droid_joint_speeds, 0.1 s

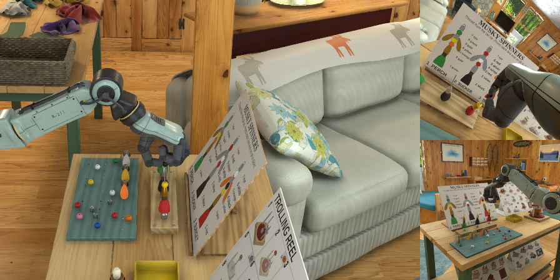R joints 22 32 86 1 -77 -1, 741 -244 1050, 7 -2 -100, 93 -35 7, 3, tips 22 39 128, 24 69 131, 8 53 81, -13 50 72. Torso joints 755. Camera 200 -1578 1865, 39 80 -45, 91 -42 5

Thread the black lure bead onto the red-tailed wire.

[0.00, -0.08, -0.21, 0.01, 0.29, -0.01, 1.00, 0.000, 0.000, 0.000, 0.000, 0.000, 0.000, 0.000, 0.000, 0.000, 0.000, 0.000, 0.000, 0.000]
